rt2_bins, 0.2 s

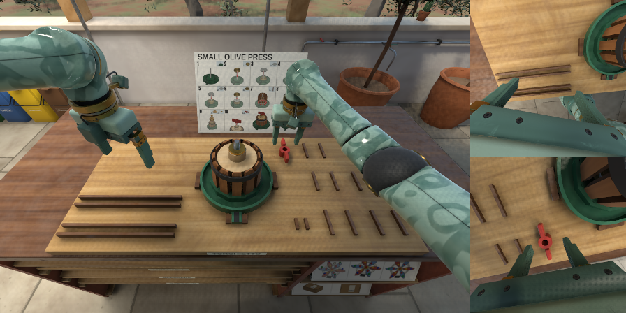R 608 -166 109, -1 0 -100, 3 100 0, 59. L 443 244 219, 0 0 -100, -34 -94 0, 110. Base. Head 0 48. Camera 138 0 553, 67 0 -74, 0 -100 0

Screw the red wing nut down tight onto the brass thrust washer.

0 135 122 119 128 128 133 119 128 128 128 128 128 128 0 128 128 128 128 128
